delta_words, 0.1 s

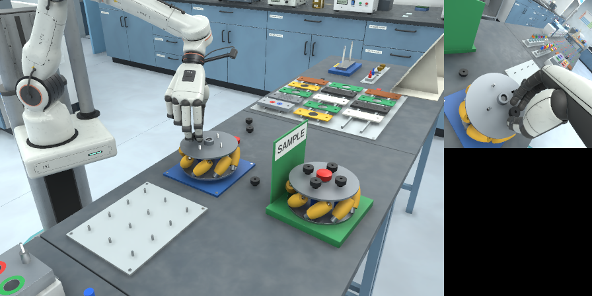R -82 503 1007, 0 100 0, -18 0 -98, 24, tips 21 43 178, 34 89 178, 9 88 178, -14 57 94, -30 55 85. Camera 616, -1 48 87, 100 2 0

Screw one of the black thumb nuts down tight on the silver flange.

R left 1 down 1 near 1 close 5t500500499i500495500m500494500r500500500l500500500
